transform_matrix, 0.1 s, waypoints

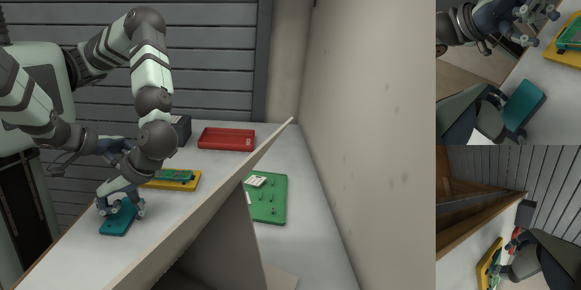R 332 84 40, 74 21 -64, -28 96 0, 21, tips 12 16 105, 13 63 106, 5 37 62, -8 34 55. L 400 -49 4, 3 -6 -100, 96 29 1, 40, tips 12 -2 97, 13 -72 97, 5 -37 61, -8 -34 54. Base. Camera 773 -390 376, -37 83 -41, 91 41 1
right matrix: -0.615 -0.276 0.739 0.332 -0.178 0.961 0.211 0.084 -0.769 -0.002 -0.640 0.040; gripper: 0.021; thumb: 0.012 0.016 0.105; index: 0.013 0.063 0.106; middle: 0.005 0.037 0.062; ring: -0.008 0.034 0.055
left matrix: -0.293 0.956 0.033 0.400 0.954 0.294 -0.064 -0.049 -0.071 0.013 -0.997 0.004; gripper: 0.040; thumb: 0.012 -0.002 0.097; index: 0.013 -0.072 0.097; middle: 0.005 -0.037 0.061; ring: -0.008 -0.034 0.054
base: 0.000 0.000 0.000

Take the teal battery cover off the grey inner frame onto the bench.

right matrix: -0.612 -0.290 0.736 0.335 -0.187 0.957 0.222 0.087 -0.769 -0.002 -0.639 0.039; gripper: 0.025; thumb: 0.012 0.012 0.105; index: 0.013 0.067 0.106; middle: 0.005 0.037 0.063; ring: -0.008 0.033 0.055
left matrix: -0.301 0.953 0.038 0.399 0.951 0.303 -0.062 -0.049 -0.070 0.017 -0.997 0.003; gripper: 0.036; thumb: 0.012 -0.008 0.096; index: 0.013 -0.073 0.097; ring: -0.008 -0.034 0.055
